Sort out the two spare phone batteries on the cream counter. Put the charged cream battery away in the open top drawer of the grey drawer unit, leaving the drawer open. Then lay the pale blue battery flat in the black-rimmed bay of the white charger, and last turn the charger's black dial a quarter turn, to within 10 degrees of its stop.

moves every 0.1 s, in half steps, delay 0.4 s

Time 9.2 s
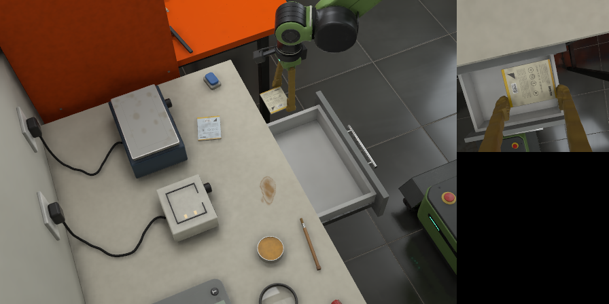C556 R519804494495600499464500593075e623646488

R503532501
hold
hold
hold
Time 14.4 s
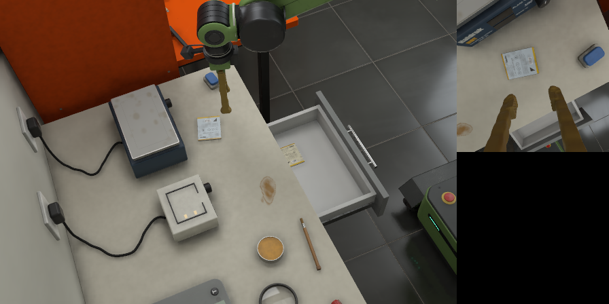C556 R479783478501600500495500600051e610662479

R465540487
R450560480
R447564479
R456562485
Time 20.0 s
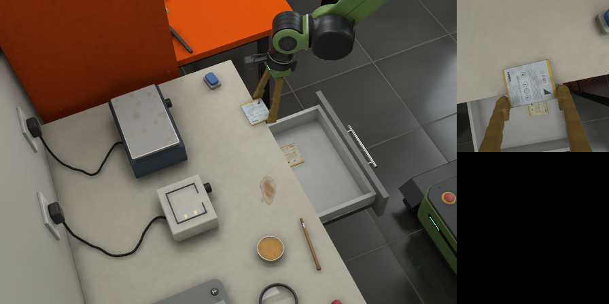C556 R503806487477597491463500593075e620649487

R499478498
R496458491
R483442466
R467438440
R457438424
R454440419501500502500
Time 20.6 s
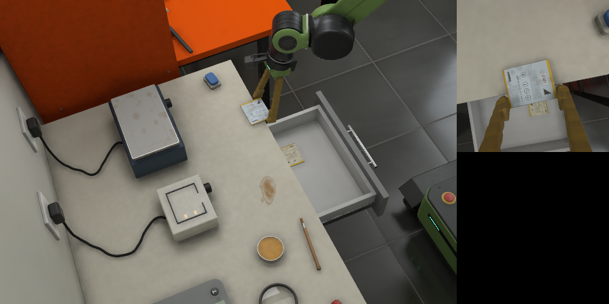C556 R503804487477597490463500593075e621649487

R453450415500500500500
R449462410501500497500
R448474406501500497500
R448486406501500497500
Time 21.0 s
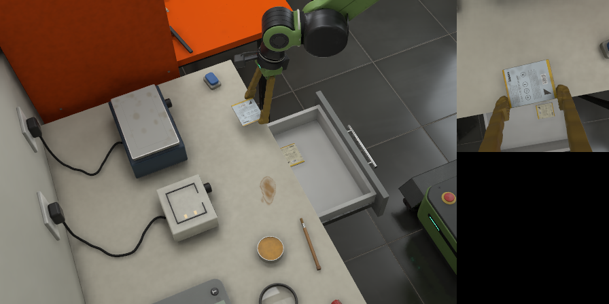C556 R496792476478597491463500593075e624645481

R447496405500500496500
R447500405502502495500
R447500405502502495500
R447498405502500495500
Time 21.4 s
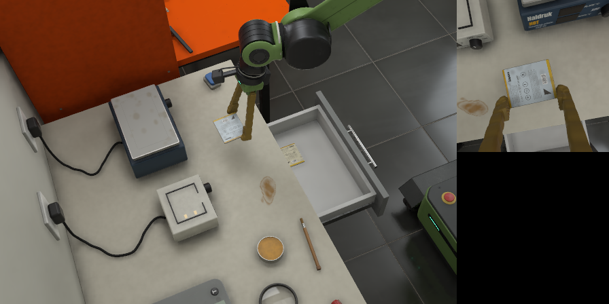C556 R485784457480598492463500593075e621649472

R447500405502500495500
R449500406500500496500
R458500422500502496500
R467500442
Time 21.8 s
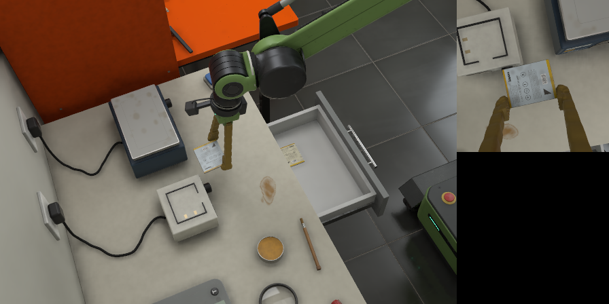C556 R473784436485599495464500593075e612661462

R484498470500500500500
R496496491
hold
hold
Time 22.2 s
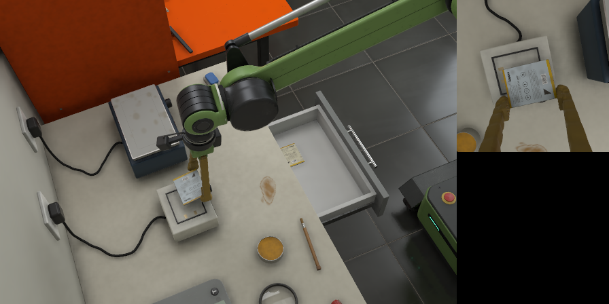C556 R463784419490599496464500593075e604680453

hold
hold
R498496501
R496496501
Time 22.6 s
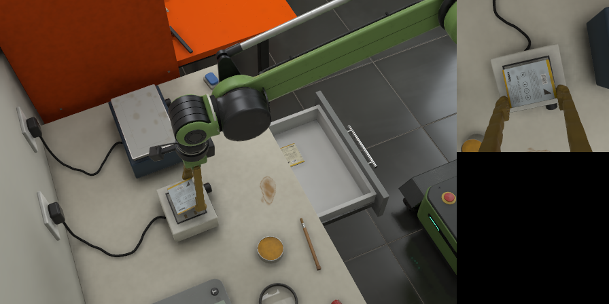C556 R460784413490599497464500593075e602684451

hold
hold
hold
R502514499
R503532497498498501500
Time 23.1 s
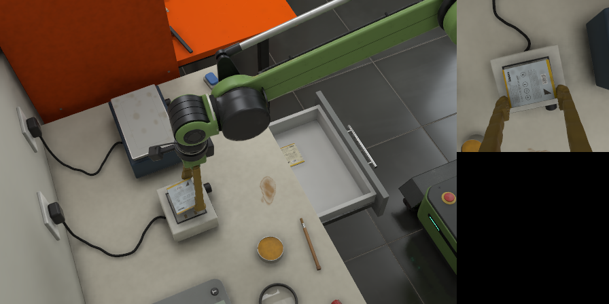C556 R459784413491599497464500593075e602685451

R501532497
R500520500
R500510500
hold
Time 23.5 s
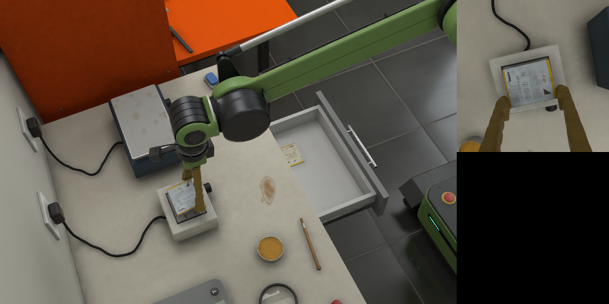C556 R459787413490599496464500593075e602685451

hold
R501500497500500500510
hold
hold
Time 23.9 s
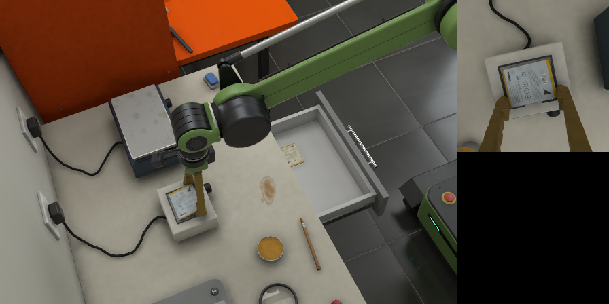C556 R459791413490599496464500593075e601688450

R500498500
hold
hold
hold
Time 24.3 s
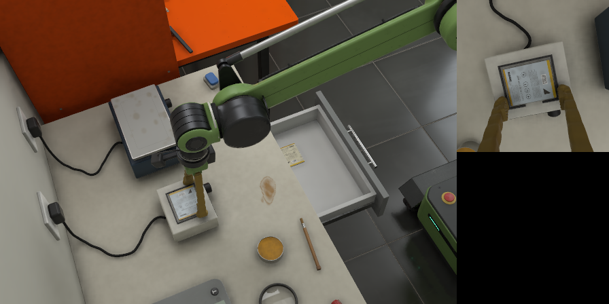C556 R460791413491599496464501593080e601688450

hold
R506480504503500503497
R514468508506500504475
R527474520515500511500
R538494533525498521460
R546502536531498527460
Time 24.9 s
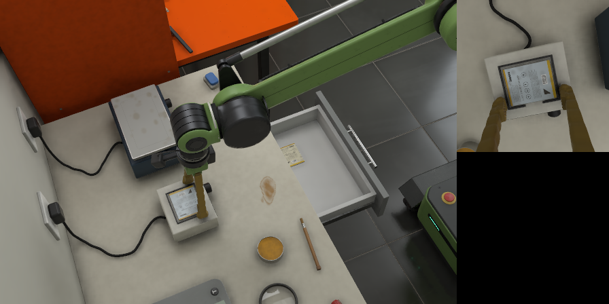C556 R460791413490599496464500593085e601688450

R543506535533498526460
R529512525536496527468
R517516517538494528500
R505520507538494528500
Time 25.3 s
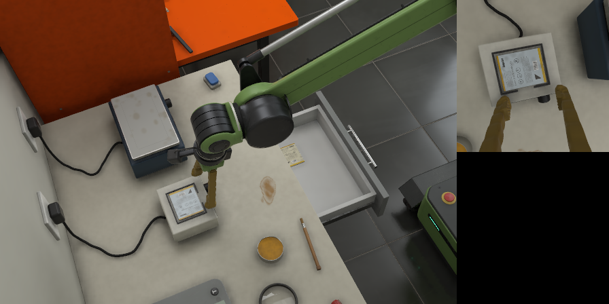C556 R466788418479597509464484592068e607674450

R496522501538494528500
R496516500533494526500
R499512498527496520500
R500504500515498511500
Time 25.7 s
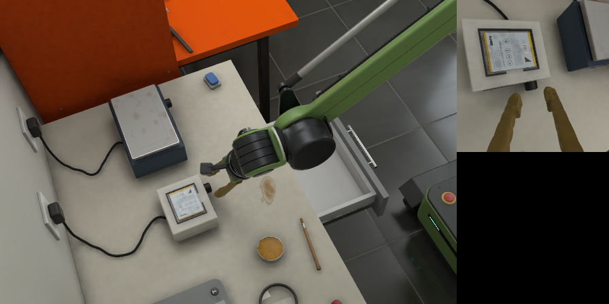C556 R471791422460586531467454582032e615665445

hold
hold
R503498501
R501500502
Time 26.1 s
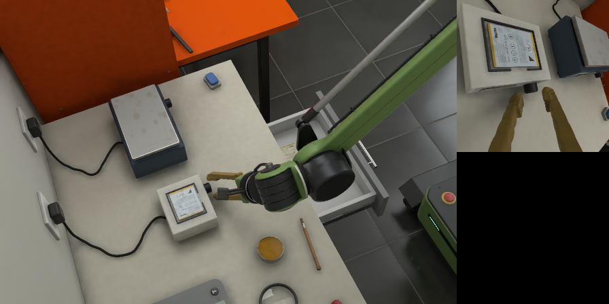C556 R471795422445570546473433569031e614669437

R494506507
R486514509
R485516512
R489512511
